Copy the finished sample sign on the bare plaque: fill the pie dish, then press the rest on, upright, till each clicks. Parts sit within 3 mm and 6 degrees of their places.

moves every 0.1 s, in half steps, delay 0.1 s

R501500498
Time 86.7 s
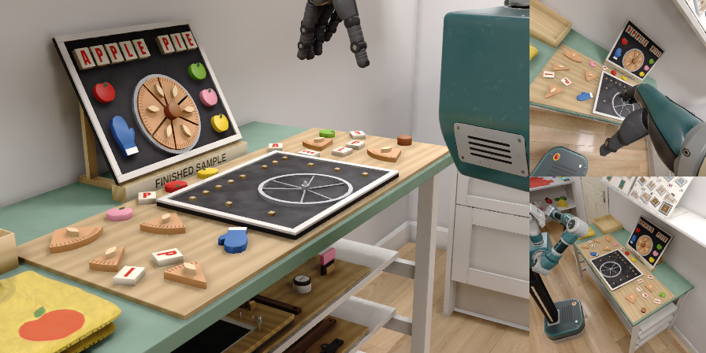C517 R523536506500600500437500578096t515488623i521606624m504606625r487607622l472604602e574480562

hold
Ri501500500r500489501l500498501
Ri502500500m501500500r500458494l502476507
Rm502500500r502437467l506446496
Rm502500500r503451448l507440467
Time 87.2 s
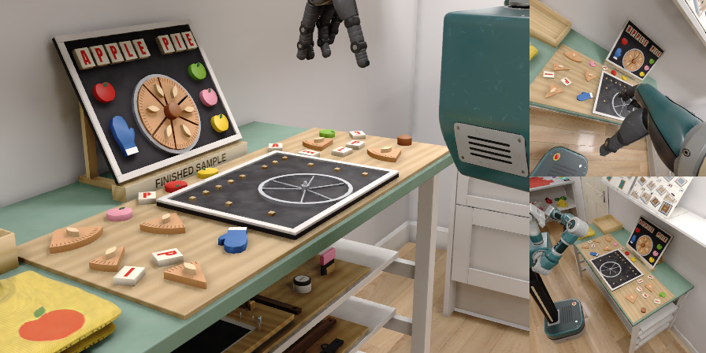C517 R523536506500600500437500578096t515488623i523605624m505606625r488560612l474574609e574480563

Ri501500500l505464455
Rl501491466
Rl500501485
Rr500501495
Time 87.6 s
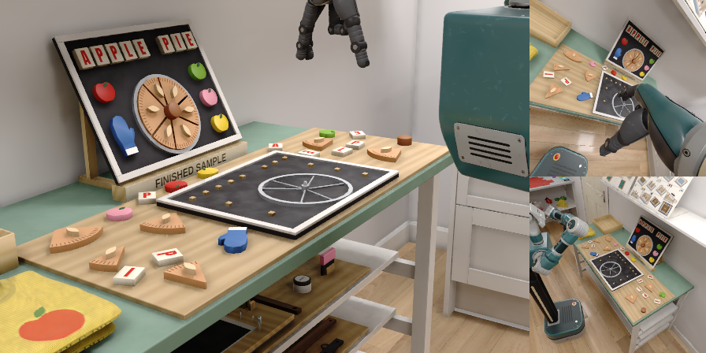C517 R523536506500600500437500578096t515488623i524605624m506606625r490539570l479538562e574480563

B501503502
Rr500500498 B503512507
Rr500500499 B506524515
B509536523
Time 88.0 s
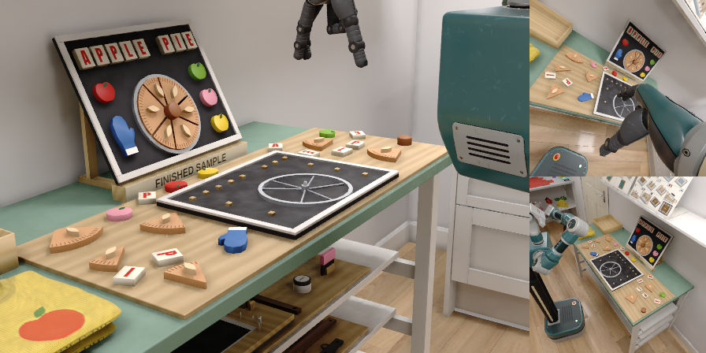C517 R519536504500600500436500577096t515488623i524605624m506606625r490540567l479539560e568480560

B511546529
B512554534
B513559537
B514561539
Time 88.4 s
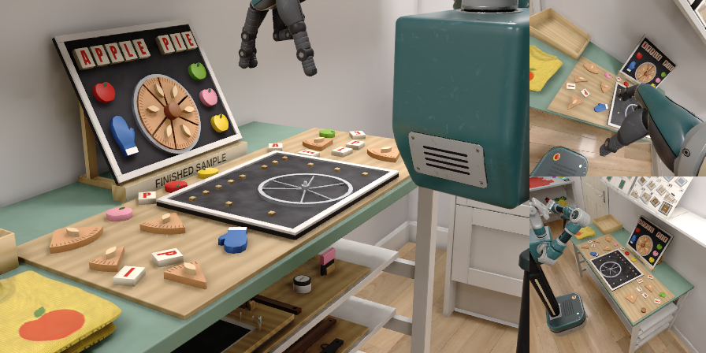C517 R497536486500600500429500570096t515488623i524605624m506606625r490540566l479539560e541480547

B514561539
B513559537
B512554534
B511546529
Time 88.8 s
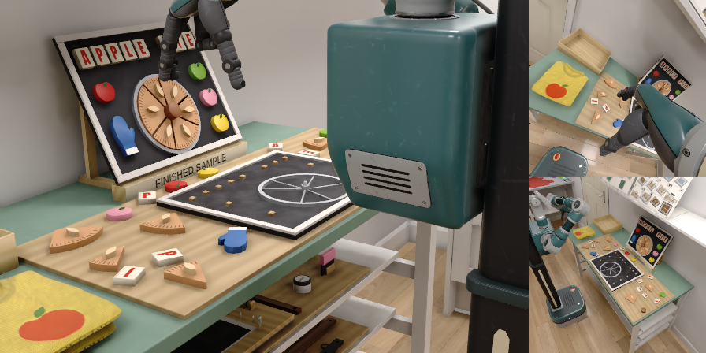C517 R474536464500600500422500562096t515488623i524605624m506606625r490540566l479539560e512480530

B509536524
B506525516
B503513508
hold
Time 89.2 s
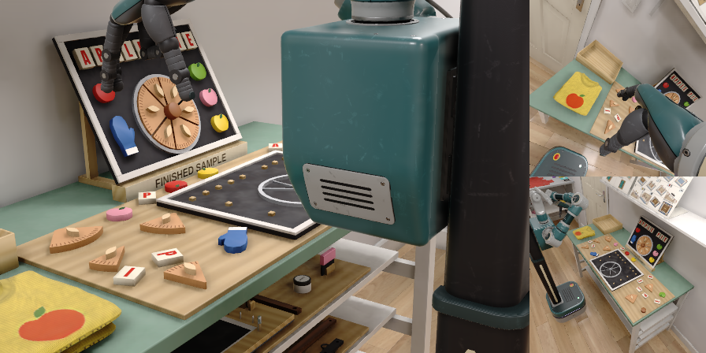C517 R464536452501600501419500558096t515488623i524605624m506606625r490540566l479538560e499480520

hold
hold
hold
hold
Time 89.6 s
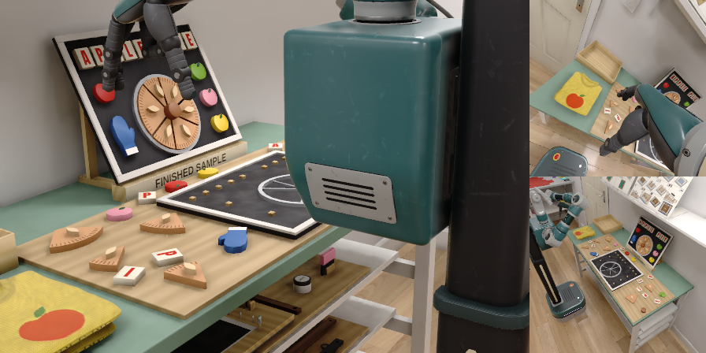C517 R465536453500600500419500558096t515488623i524605624m506606625r490540566l479539560e499480520

R500500496
hold
hold
R501500503i500498501
R497500527500496500500t500506501i500491501m500494500e528490527
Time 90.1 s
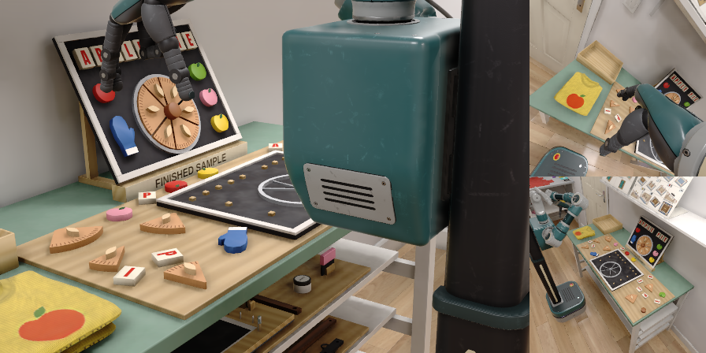C517 R465536452500600500419500558096t515488623i524605624m506606625r490540566l479539560e499480520

R495500559500492500500t500511501i500486501m500488500e562478554
R492498596499488502500t500512501i500488500m500488500e581492586
R488500621501486503500t500512500i500490500m500488500e579526611
R485502635501484503500t500512500i500489500m500488500e575556620
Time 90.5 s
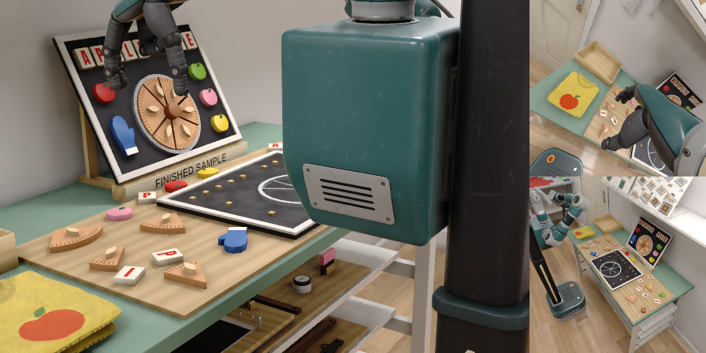C517 R463536463500600500416500554080t515498624i524591626m506595625r490540566l479538560e509478530

R485502635501484503500t500513500i500489500m500488500e578568613
R486500631501484503500t500512500i500489500m500488500
R485502628502484501500t500511500i500488500m500488500e580584588
R486516626502484501500t500510500i500489500m500488500
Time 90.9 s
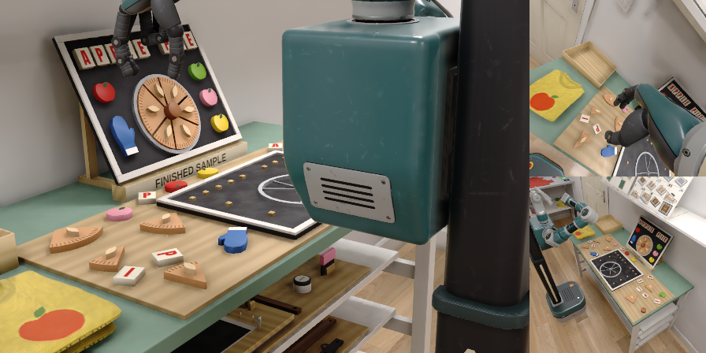C517 R459536495499600500409499542047t515515624i524576626m506578625r490540566l479538560e529495558

R484532626502486501500t500509500i500494500m500495500
R486552618503486503500t500503500i500497500m500495500
R488570608503488503500t500503500m500496500
R490586596502488501500t500503499i500496499m500497499l500501499
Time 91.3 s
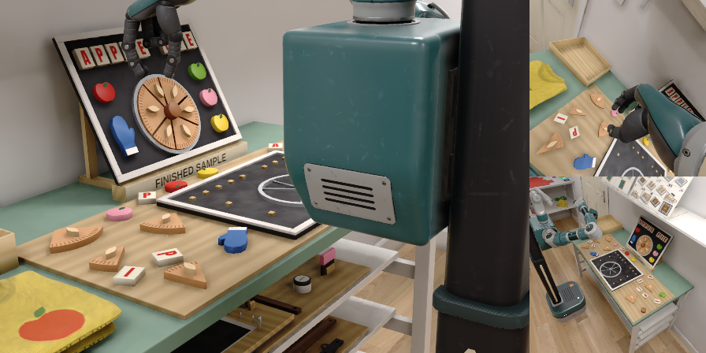C517 R456544521498600500405498532029t515524624i524567626m506569626r490540566l479538560e544513569

R491598585502490501500t501516496i499491498m500493497r500501498l501501498
R490610570502492501500t500502500i500499500m500499500r500501500l501500500e546560515
R493618558501494503500t501508498i500497499m500495499r500500499l500500499
R495624548501494503500t499494502i501505501m500503502r500500501l500500501
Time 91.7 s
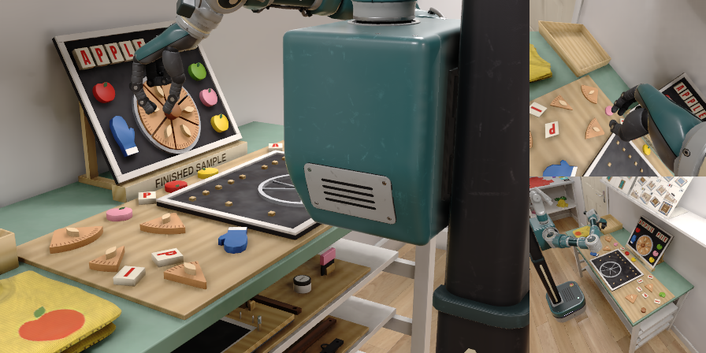C517 R454565538498600501403498526016t515532623i523562625m506564624r490541565l479539559e553526572

R495628537m500503501
R496630526500496500500i500504501
R498626516
R499600508e502536501
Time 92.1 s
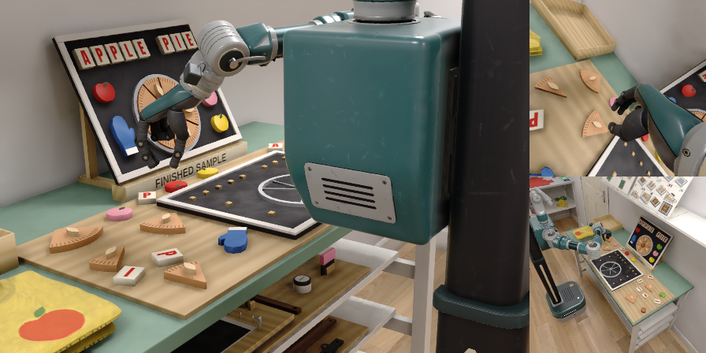C517 R453592546498600500402498522023t515528624i524566626m506566625r490540566l479539560e555537573

R500566500e500524500
R501534498e498512499
R502516496502500501500
hold
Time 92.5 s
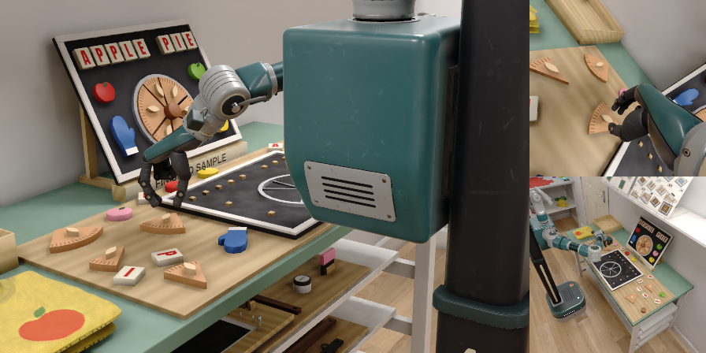C517 R453605547497600500402497522024t515528624i524566626m506566625r490540566l479539560e555540573

R500500496
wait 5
R502498496
hold
hold
hold
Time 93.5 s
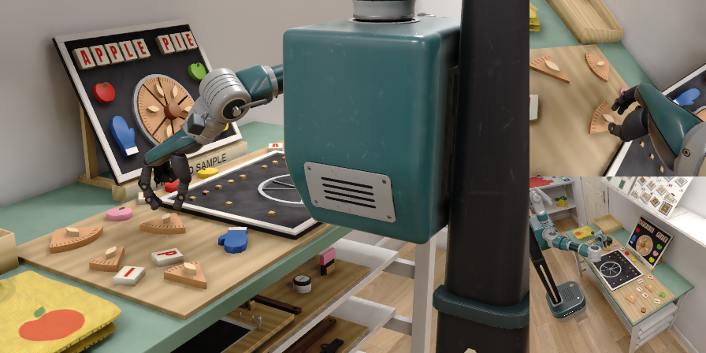C517 R453605547497600501402497522024t515528624i524566626m506566625r490540566l479539560e555541573

R499504493
R500510489500498500500
R500514489
R500512494
R499514497
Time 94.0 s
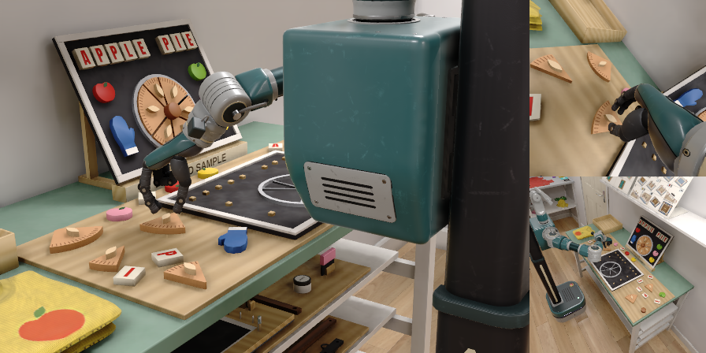C517 R453607545497600501402497521024t515528624i524566626m506566625r490540566l479539560e554542573

R501516498
R501518498
R501516498
hold
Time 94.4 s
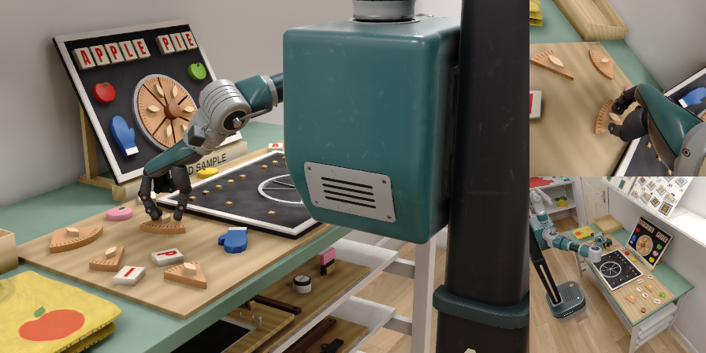C517 R453610546497600501402497521024t514527624i524566626m506566625r490540566l479539560e554543572

R501510498t501500500
hold
hold
R502502496t501505500i500494500m500495500
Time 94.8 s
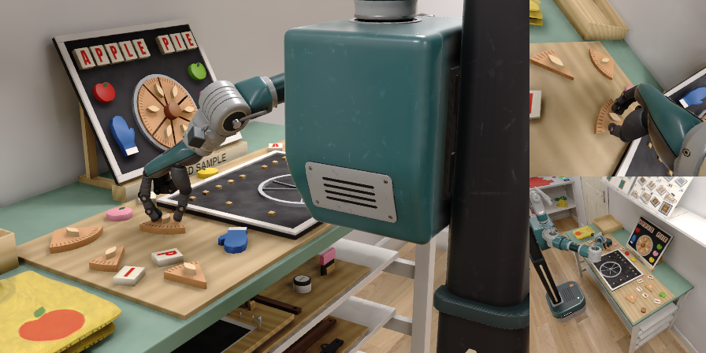C517 R453610546497600501402497521024t514527624i524566626m506566625r490540566l479539560e553543572

R502498496
R502496496i500494500m500495500
Rt500505500i500494500m500495500
Rt500504500i500494500m500495500
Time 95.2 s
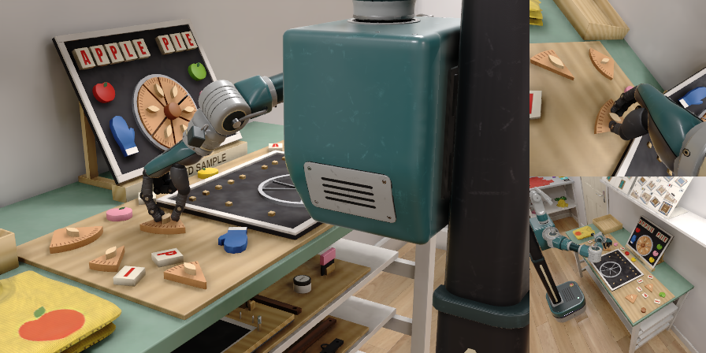C517 R453610545497600501402497521012t515533624i524559626m506560625r490540566l479539560e554543572

R501500498t500504500i500493499m500495500
Rt500501499i500497499m500499499
Rt501509497i499496498m500497498r500500499l500500499
Rt502516495i498493497m500494497r500500497l500500497
Rt502520493i498491496m500492496
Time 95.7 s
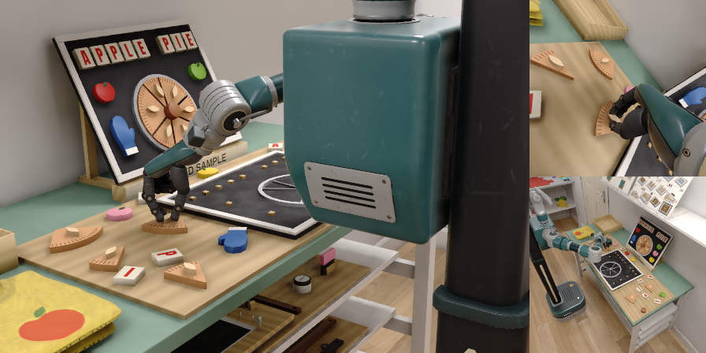C517 R453610545497600501402497521008t515534624i524556626m506558625r490540565l479539559e554543572

Rr500500497l501500497
Ri498490496m499492496r500500497
R502496496r500500497l501501498
R502478496r500500497l500500498
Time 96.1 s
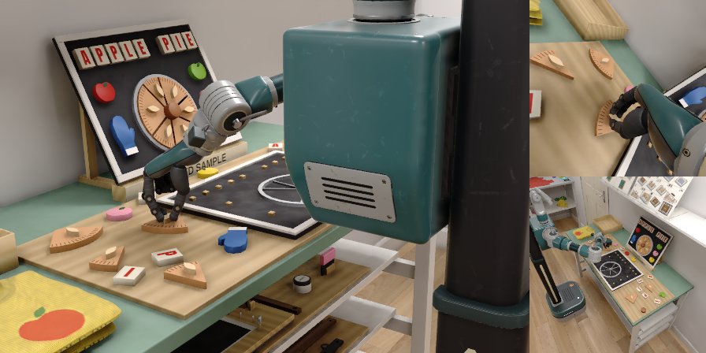C517 R453610545497600501402497521007t515535624i525556625m506557625r490540561l479539556e554543572

R501458498500502500500
R508448506500512500500r500501497l500500498
R521452513500524500500
R535462525501542498500
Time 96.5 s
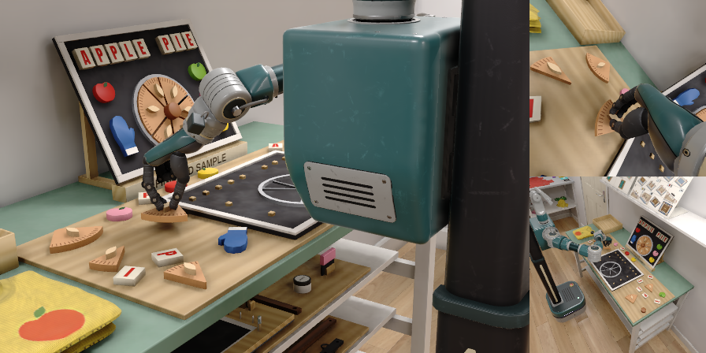C517 R454602546497600501404497526007t515535624i525556625m506557625r491541558l479540553e557540573

R544472534501556498500r499501499l500501499
R549484538501562498500
R550492541500564500500e520494500
R550498541501564498500r500501499l500501499
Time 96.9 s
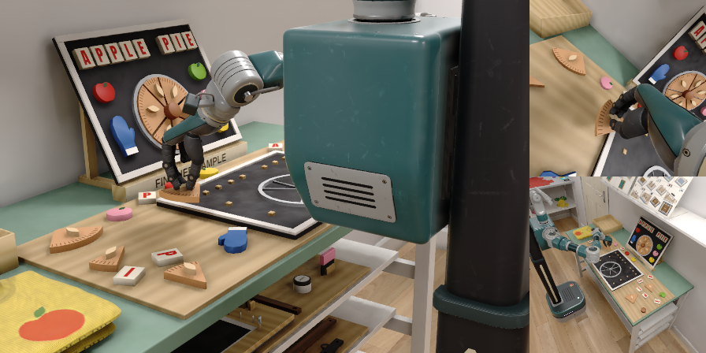C517 R463597554498600502421497561007t515535624i525556625m506557625r490542557l478541552e561539572

R550500541501564498500
R549500538501564498500
R551500539501564498500
R551500539501564498500
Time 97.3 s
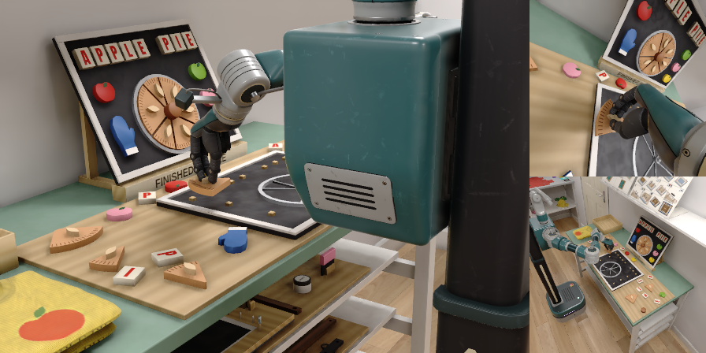C517 R473597563499600502456497590007t515535624i525556625m506557625r490543556l478542551e562539572

R550500541501564498500
R550500541503564499500
R550500541501564498500
R548500540501564498500
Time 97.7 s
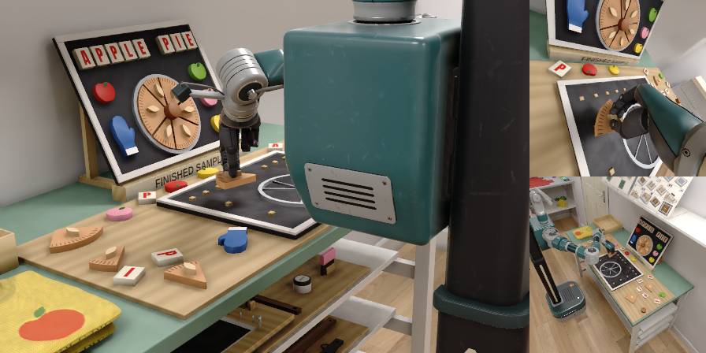C517 R483597572500600503499497600007t515535624i525556625m506557625r490543556l478542551e563540572

R548500540501564498500
R551500539501564498500
R551500539500564500500
R551500539500562500500e504486500
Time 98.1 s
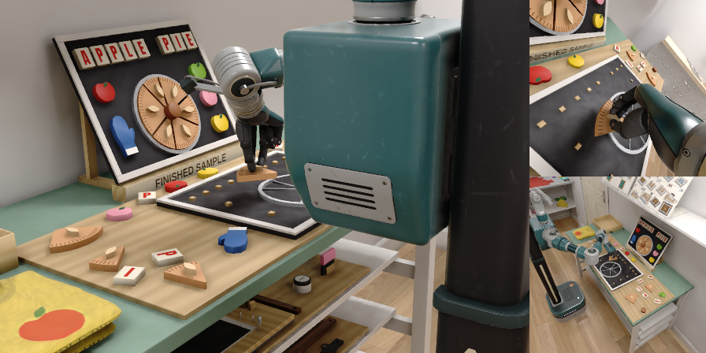C517 R494597581502600503544497590007t515535624i525556625m506557625r490543556l478542551e564541572

R548500540501562498500e504472502
R548498540501562498500t503518493m500491496
R549500538501564498500
R549502538500564500500
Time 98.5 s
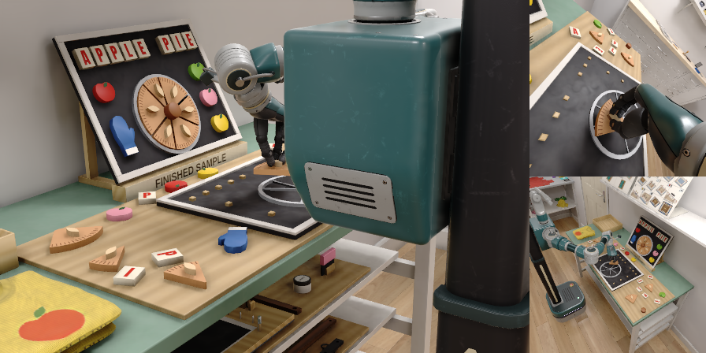C517 R504597589503600502578496562007t515535624i525556625m507557625r490543556l478542551e565538572

R545506536500560500500
R535514525502544501500
R522520516503526499500
R511518505501512498500
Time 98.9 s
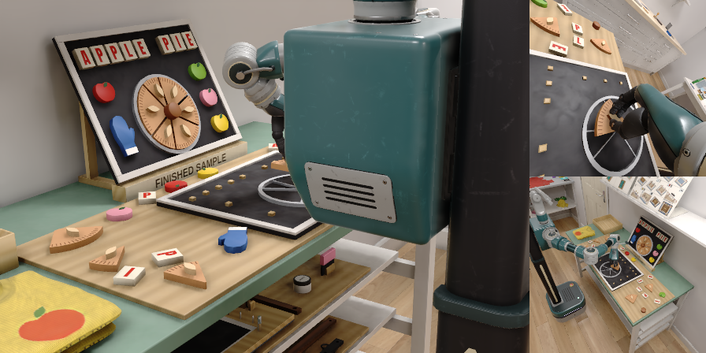C517 R512600596503600501596496529007t515535624i525556625m507557625r490543556l478542551e566538572

R504508500
R501502498
hold
Re491452501
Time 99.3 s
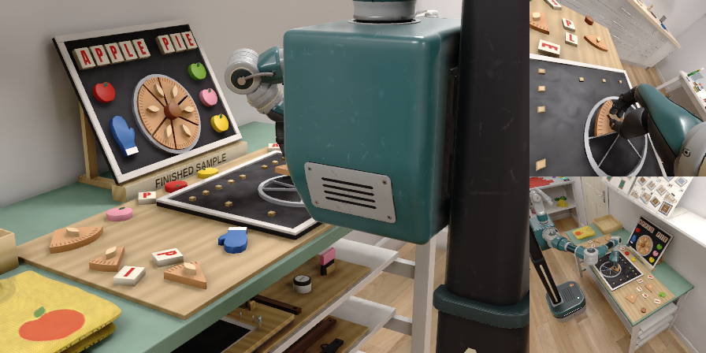C517 R513602597504600501596496526007t515535624i525556625m507557625r490543556l478542551e565538572

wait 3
Rt504518494i497490497
R501496498
Re494452500
R501496498499502502500
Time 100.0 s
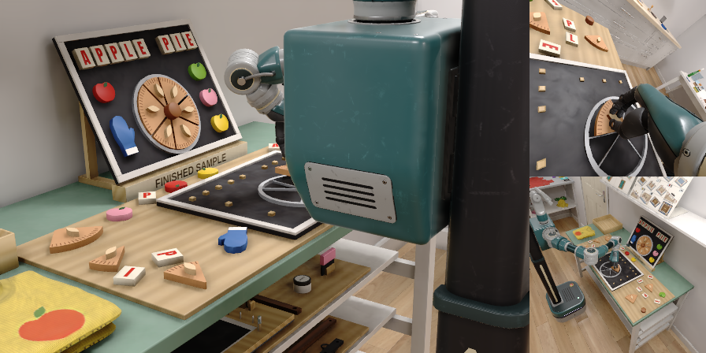C517 R513601597504600501596496526007t516535624i525556626m507557625r490543556l478542551e566538572

hold
hold
R499506497514500502500e502492501
R496512498524500504500
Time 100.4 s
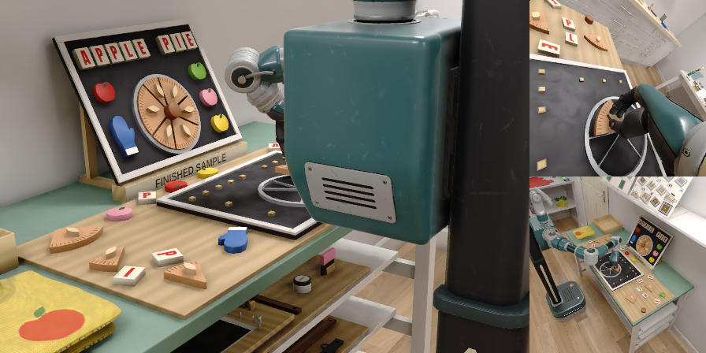C517 R513601598503600501597497525007t516535624i525556626m507557625r490543556l478542551e566537572

R497512497522500505500
R500512496512500503500
R502510496
R502508496502500501500
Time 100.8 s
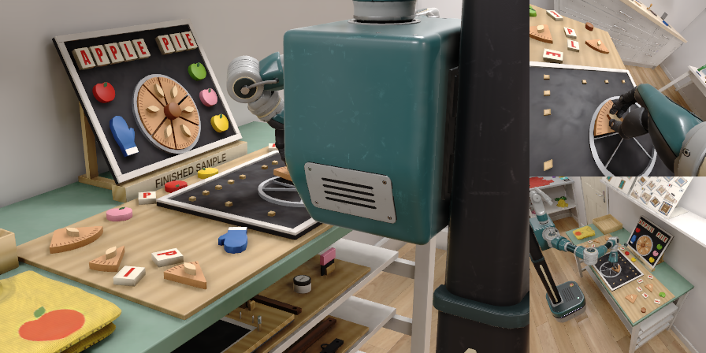C517 R512604598501599514597496525007t516535624i525556626m507557625r490543556l478542551e566538572

R502504494
R503502493
R500504496494500500500
R498506499486500496500
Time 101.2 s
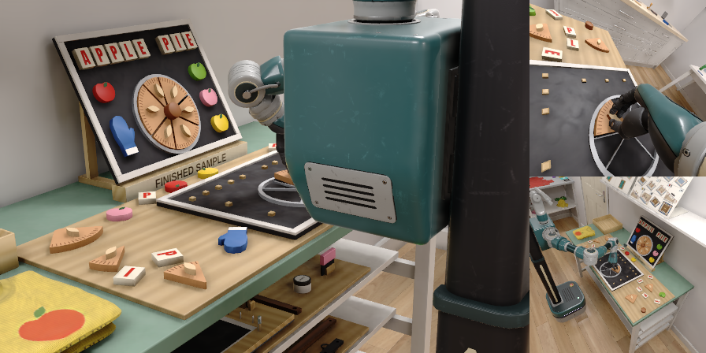C517 R513605597501599515597496525007t516535624i525556626m507557625r490543556l478542551e567538572

R499506502486500496500
R499506502491500496500
R500504500494500498500
hold
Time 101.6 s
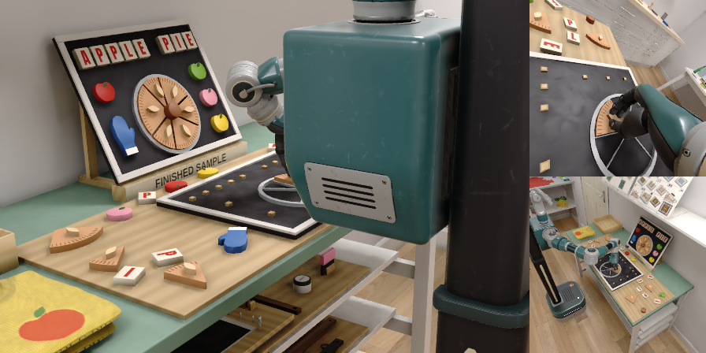C517 R512607598503600506597496525007t516535624i525556626m507557625r490543556l478542551e564539572

Rt502519494i497490496m499492497
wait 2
R501500498t501510497i499495498m499496498
Rt501500500i501500500m500500499
Rt500499500i500501500m500501500
R499500497t500499500i500502500m501501500
Rt500498500i500502500m500502500
R497498497t500497500i500503500m500503500
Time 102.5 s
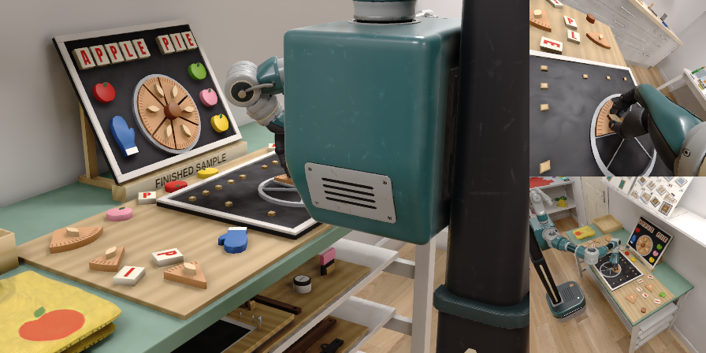C517 R512607598503600505597496525011t516533625i525558626m507559625r490543556l478542551e564539572

Rt500492500i499509500m500508500r500500503l501498502
R499496497t500491500m500506500r500499504l501497503e497490501
R502478496t500492499r500497504l500498505e499480502
R496462494t499496499i500501499r500499505
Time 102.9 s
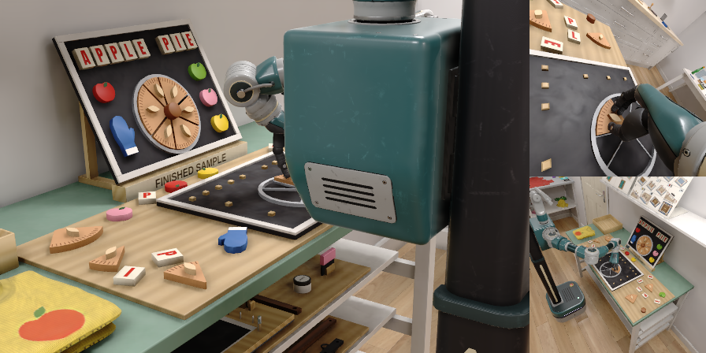C517 R512606598503600505597495525026t515525624i524566626m507566625r490542559l479539554e564537572

R474464478500496500500t500502500r500499505l500500503
R445480462498490499500t500504501r500500504
R412490441498482499500l501500502
R387496427498478499500r500500501
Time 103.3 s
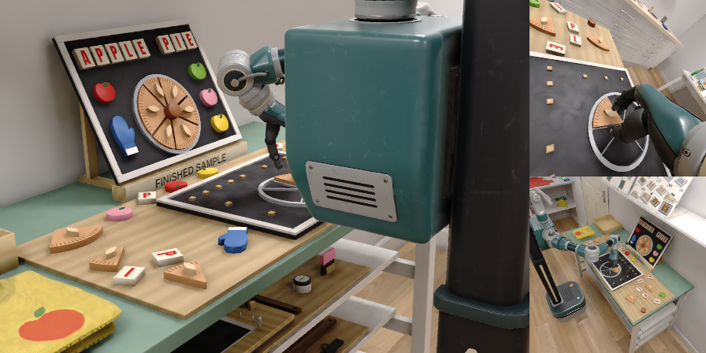C517 R507601594503600505596495528026t515525624i524566625m507566625r490540565l478539557e560535573

R378498419498476499500r500500501l500500502
R379500417498476499500
R381500418497476501500l500500501
R378498419497476501500
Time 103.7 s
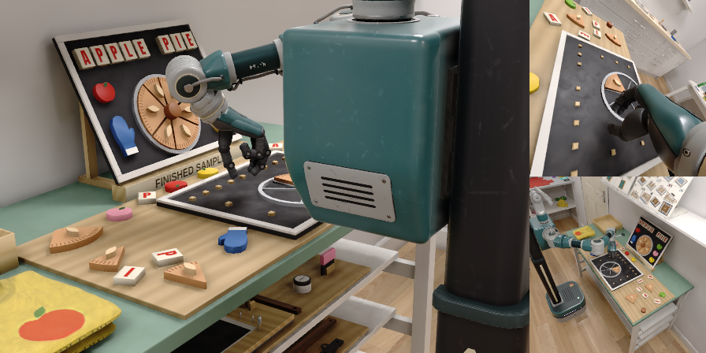C517 R483600579503600504590495544025t515527625i524566625m507566625r490540566l478539559e538536571

R378496419497476501500
R378498419500476500500
R381500418500476500500
R378500419497476501500
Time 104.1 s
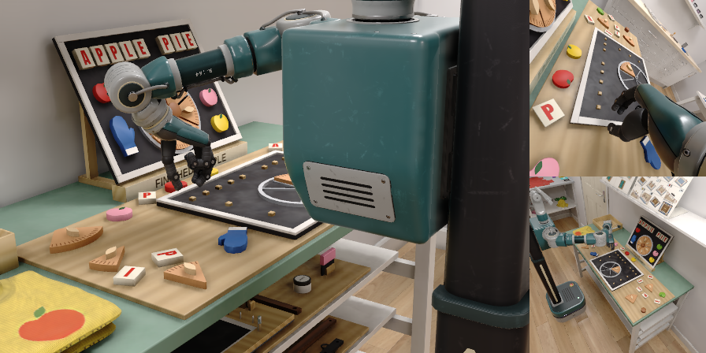C517 R454600560503600504580495560025t515527625i524566625m507566625r490540566l478539560e508537559

R378498419497476501500
R379498421499476502500
R378498419499474502500
R385500424499476502500
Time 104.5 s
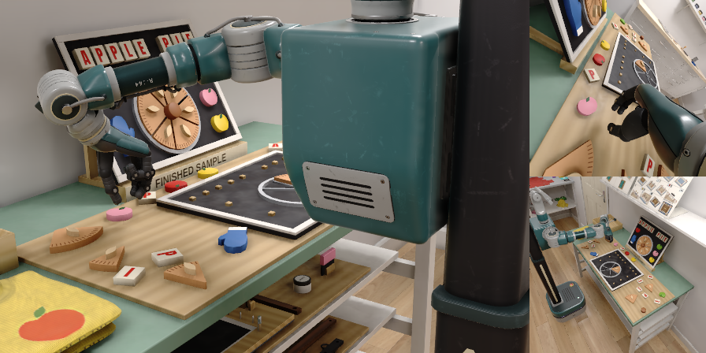C517 R429600543503600502569496573025t515527625i524566625m507566625r490540566l478539560e487538540

R415512443499482502500e433478396
R452522469501490503500
R478516491501496503500
R493512495499498502500e496528490
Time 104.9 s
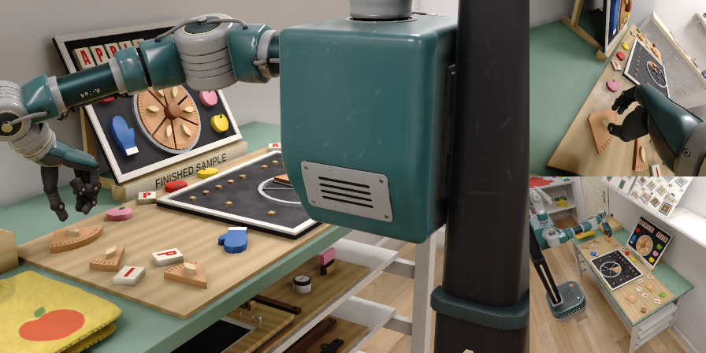C517 R414603533502600503560497580025t515527625i524566625m507566625r490540566l478539560e477537524

Re501524503
R503502499
hold
hold
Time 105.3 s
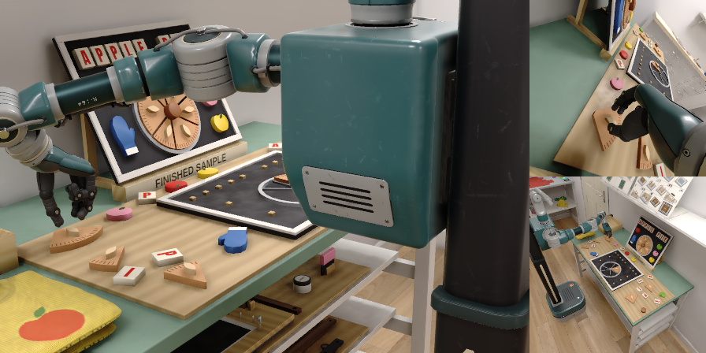C517 R413604533502600502560497580025t515527625i524566625m507566625r490540566l478539560e478540524

Re499510497
hold
hold
hold
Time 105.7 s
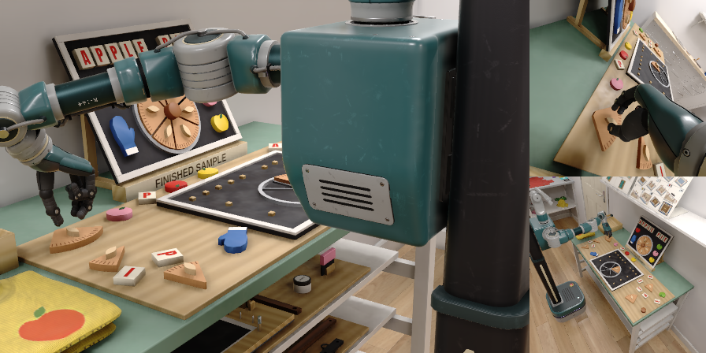C517 R413604533502600502560497580025t515527625i524566625m507566625r490540566l478539560e478541525

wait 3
R501500498
hold
R503500497
R503500497
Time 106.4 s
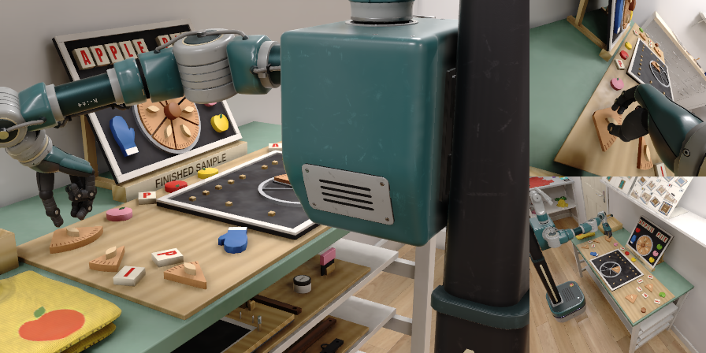C517 R413604533502600502560497580025t515527625i524566625m507566625r490540566l478539560e478541525

hold
R502502494
R507506488
R509510484e502518501
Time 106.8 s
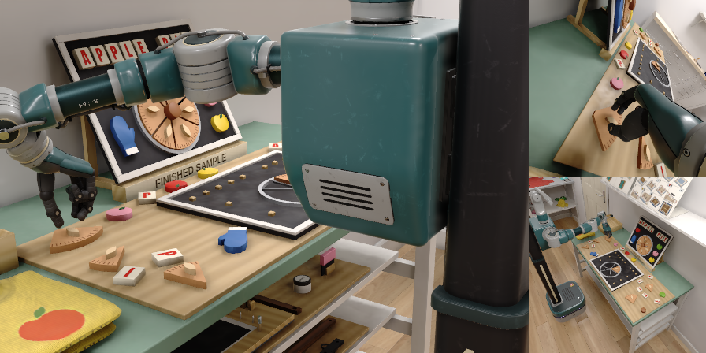C517 R413605532502600502560497580025t515527625i524566625m507566625r490540566l478539560e478541525

R506510490e504524502
R503512497
R503514499
R501514498
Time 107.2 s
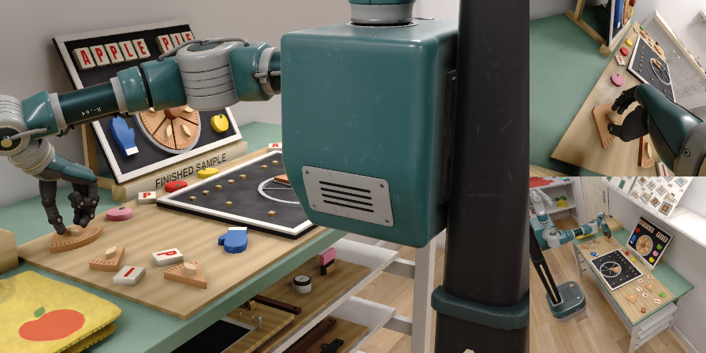C517 R414608531502600502560497580025t515527625i524566625m507566625r490540566l478539560e478544525

R501516498
R501512498
hold
hold
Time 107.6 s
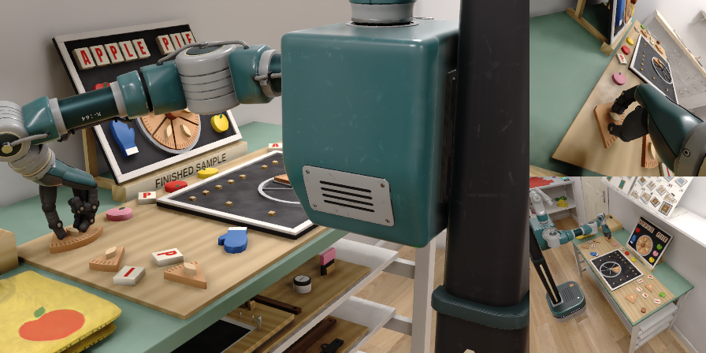C517 R414609531501600502560498580024t515527625i524566625m507566625r490540566l478539560e478545525

R503502499t500506500i500496500m499495500
R501498498
R501496498i500496500m500495500
Rt500506499i500496500m500495500
R503498497t500505500m500501500
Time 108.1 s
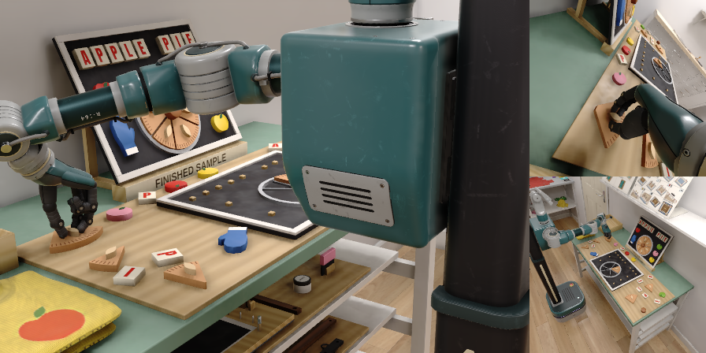C517 R414609531502600502560498580014t515533625i524562625m506561625r490540566l478539560e478545525

Rt500504500i500496500m500502500
Rt500499500i500496500
Rt500506498i499498499m500495499r500500499l500500499
Rt501514495i498495498m500492497r500500497l501500497
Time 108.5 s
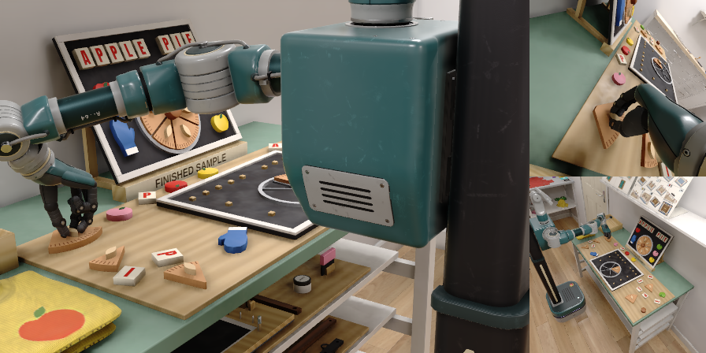C517 R414609531502600502560497580011t515534625i524559626m506562625r490540566l478539560e478545525

Rt502520493i498493497m499490496
Rt502518493i499492497r500500497l501501497
Rt502515495i499493498m500493498r500500497l501501497
R501496498t501511496i499494498m500494498r500500497
